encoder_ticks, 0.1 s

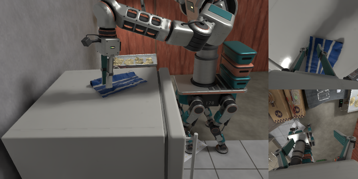R joints 136 52 -100 108 -106 132 -171, 468 -300 1047, -15 0 -99, 0 -100 0, 144. L joints 80 64 -44 70 113 -130 -103, 615 670 910, 13 8 -99, 55 -83 0, 30. Torso joints 192. Camera 442 1355 1238, 8 -88 -47, -100 -6 -7
3590,2642,911,3278,842,3549,108,144,2958,2781,1550,2840,3339,572,875,30,192

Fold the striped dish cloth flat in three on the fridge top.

3590,2641,911,3278,842,3550,107,144,2951,2753,1562,2763,3287,600,803,30,192
